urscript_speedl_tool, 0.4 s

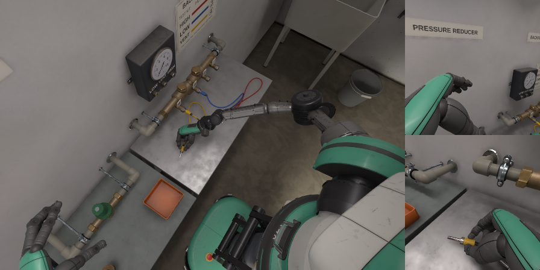R -20 959 359, -18 84 -51, -94 2 35, 1, tips 15 36 125, 16 60 126, 6 45 64, -10 43 57, -21 41 52. L -212 502 14, 22 65 73, 71 40 -58, 96, tips 15 12 123, 21 -106 124, 4 -106 125, -13 -107 122, -28 -104 102. Base. Camera 990, 6 91 40, 100 -7 0

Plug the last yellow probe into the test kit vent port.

speedl(in_tool([0.002, -0.001, -0.003, -0.09, 0.00, 0.14]), a=5) # right
rq_move(254) # right
set_thumb([0.001, 0.011, -0.005]) # right
set_index([0.002, -0.012, -0.004]) # right
set_middle([0.000, 0.003, -0.001]) # right
set_ring([0.000, 0.000, 0.000]) # right
set_little([-0.001, 0.003, -0.003]) # right
speedl(in_tool([0.000, 0.000, 0.000, 0.00, 0.00, 0.00]), a=5) # left
rq_move(0) # left
set_thumb([0.000, 0.000, 0.000]) # left
set_index([0.000, 0.000, 0.000]) # left
set_middle([0.000, 0.000, 0.000]) # left
set_ring([0.000, 0.000, 0.000]) # left
set_little([0.000, 0.000, 0.000]) # left
set_base([0.000, 0.000, 0.000])
